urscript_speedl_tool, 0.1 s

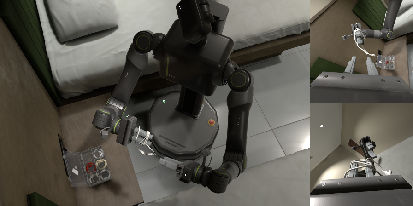R -15 1118 410, 89 -10 -45, -24 73 -64, 18. L 45 1141 335, -88 24 42, 42 82 39, 33. Camera 1843, 1 89 45, 100 -1 0

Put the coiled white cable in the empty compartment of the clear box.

speedl(in_tool([-0.083, 0.129, -0.031, -0.57, 0.05, -0.15]), a=5) # right
rq_move(203) # right
speedl(in_tool([0.000, 0.000, 0.000, 0.00, 0.00, 0.00]), a=5) # left
rq_move(180) # left
